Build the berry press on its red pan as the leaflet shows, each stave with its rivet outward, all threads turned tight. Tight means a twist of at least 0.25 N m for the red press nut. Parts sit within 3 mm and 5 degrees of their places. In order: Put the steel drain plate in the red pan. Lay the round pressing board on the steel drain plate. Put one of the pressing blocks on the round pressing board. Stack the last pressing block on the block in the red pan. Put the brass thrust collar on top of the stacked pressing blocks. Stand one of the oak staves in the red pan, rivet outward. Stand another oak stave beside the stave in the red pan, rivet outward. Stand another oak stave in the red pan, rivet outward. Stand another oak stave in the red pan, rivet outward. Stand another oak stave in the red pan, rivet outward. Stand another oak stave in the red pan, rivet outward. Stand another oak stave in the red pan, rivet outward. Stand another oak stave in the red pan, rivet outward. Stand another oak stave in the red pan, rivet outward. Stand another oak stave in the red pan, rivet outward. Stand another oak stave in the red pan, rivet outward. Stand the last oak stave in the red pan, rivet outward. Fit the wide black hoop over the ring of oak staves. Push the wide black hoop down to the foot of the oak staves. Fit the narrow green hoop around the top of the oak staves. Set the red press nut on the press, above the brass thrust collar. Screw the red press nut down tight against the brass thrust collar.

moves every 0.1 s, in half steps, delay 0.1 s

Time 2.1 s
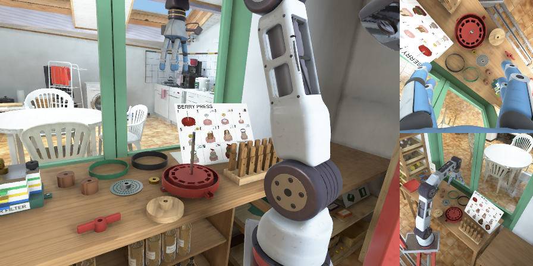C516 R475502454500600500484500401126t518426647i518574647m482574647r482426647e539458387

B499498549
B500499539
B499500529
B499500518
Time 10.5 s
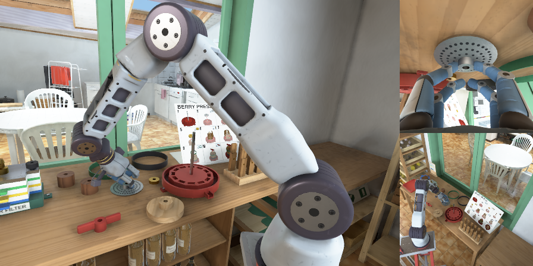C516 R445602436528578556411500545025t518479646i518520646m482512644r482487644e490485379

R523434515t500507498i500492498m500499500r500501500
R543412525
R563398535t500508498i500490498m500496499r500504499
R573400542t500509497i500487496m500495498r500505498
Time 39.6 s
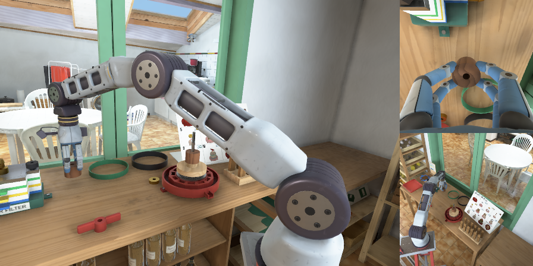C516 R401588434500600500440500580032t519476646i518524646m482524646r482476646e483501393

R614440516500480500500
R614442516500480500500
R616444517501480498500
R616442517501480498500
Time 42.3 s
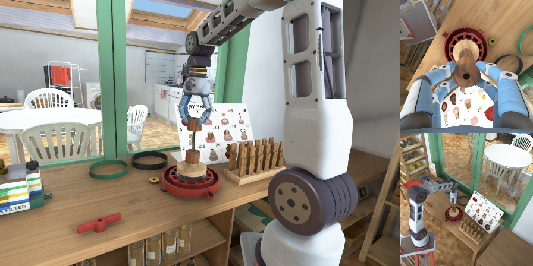C516 R500546449499600500404499529032t519476646i518524646m482524646r482476646e550455373

R500520500
R500518500
R500512500
hold
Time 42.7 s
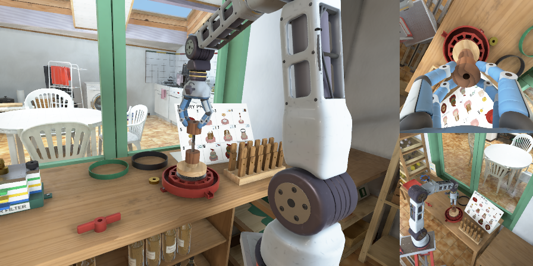C516 R500549449499600500404499529032t519476646i518524646m482524646r482476646e549455374

hold
hold
R500516500
R500536500
R500564500
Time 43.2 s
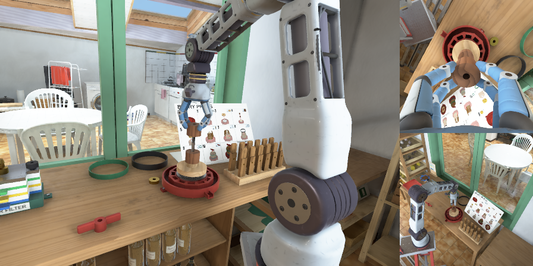C516 R500552449499600500404499529032t519476646i518524646m482524646r482476646e549455374

R500576500
R500568500
R500544500
R500520500
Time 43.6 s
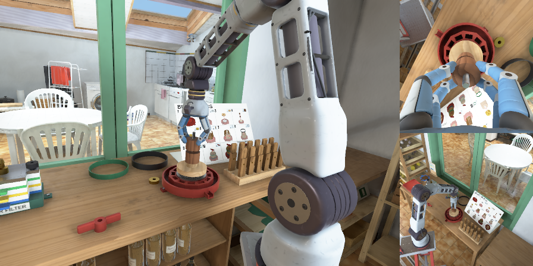C516 R500565449500600500404500529032t519476646i518524646m482524646r482476646e546457379

R500506500
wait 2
R500502500t499517494i501474491m501475491r501525491
R500504500t500501500i500499500m500499500r500501500
Rt500499500i500501500m500501500r500500501
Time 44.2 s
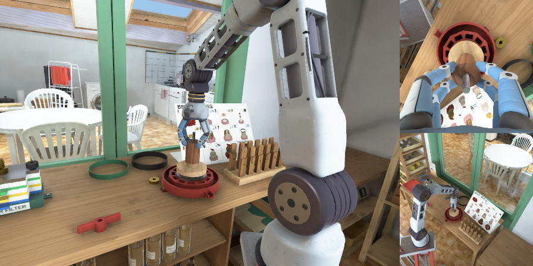C516 R500567449499600500404499529033t519475646i518525646m482524646r482476646e545457380

Rr500499500
Rt500500499
Rt500499500i500499500m500500499
Rt500496500i500504500m500504500r500496500
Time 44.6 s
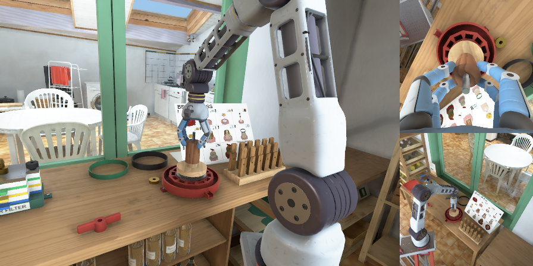C516 R500567449499600500404499529038t519473646i518527646m482526647r482473646e545457380

R501498498t499491500i500509500m500510500r500491500
R500488494500504500500t499488500i500513500m500513500r500487500
R494476486500510500500t499490500m500511500r500489500
R480478461500528500500t500495500m500506500
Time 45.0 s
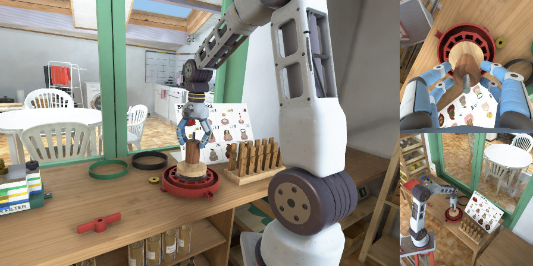C516 R500565448499600500405499532061t518461646i518538647m482538646r482462646e546457378

R461494441500550500500
R437526451500572500500r500499500
R418560480500584500500
R409584511498586499500
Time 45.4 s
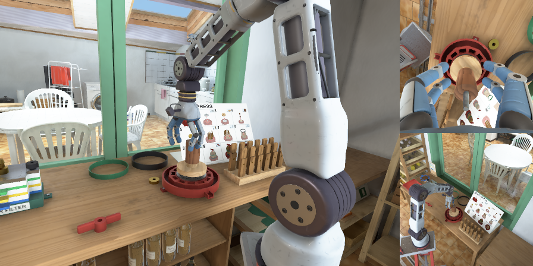C516 R489569439500600500429500570064t519460646i518540646m482540646r482460646e541457378

R409592528499584502500
R410596537499580502500
R417588534499574502500
R440566528500556500500
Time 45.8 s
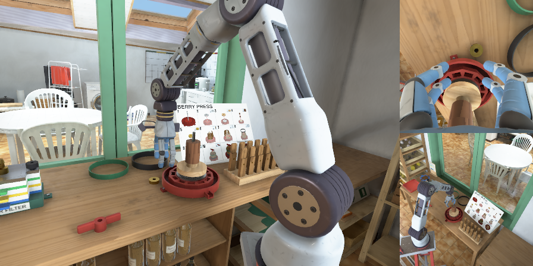C516 R471588445501600499478501597064t519460646i518540646m482540646r482460646e524468392

R462540516502534501500
R481518507501518502500
R493510504501508502500
R497504503
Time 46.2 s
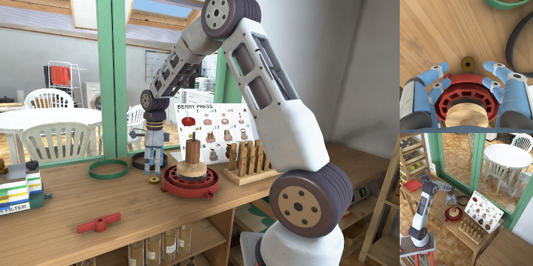C516 R465594447500600499494501600064t519460646i518540646m482540646r482460646e519472396

hold
R500498500500500500500
hold
hold
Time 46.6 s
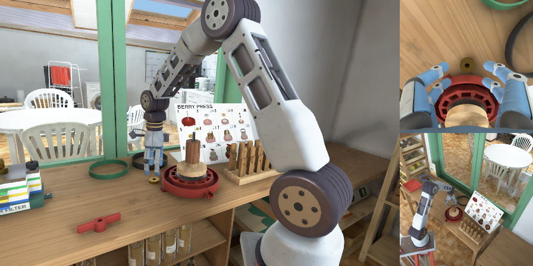C516 R465594447500600500495500600064t519460646i518540646m482540646r482460646e518472396

hold
R502512501t500502500i500498500m500498500r500502500
R501526502t500505500i500495500m500495500r500505500
R503544503t500509500i500491500m500491500r500509500
R504554501t500510500i500489500m500489500r500511500
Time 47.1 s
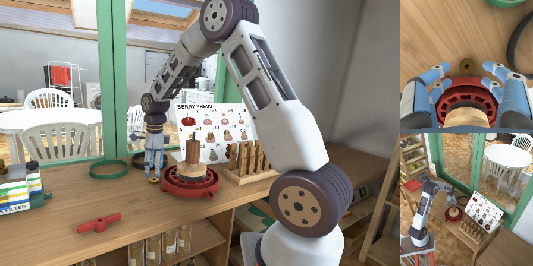C516 R465598448500600500495500600055t519465646i518536647m482536647r482464646e517474398

R502550501t500511500i500488500m500488500r500512500
R500534500t500511500i500488500m500488500r500512500
R500518500t500511500i500488500m500488500r500512500
Rt500511500i500489500m500489500r500511500
